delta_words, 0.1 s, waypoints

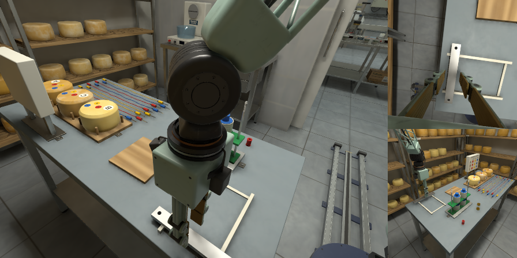R 15 427 240, 0 100 0, 57 0 82, 50. Base. Camera 496, 3 56 83, 100 -6 0

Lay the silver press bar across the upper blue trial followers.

R down 8 B500500500
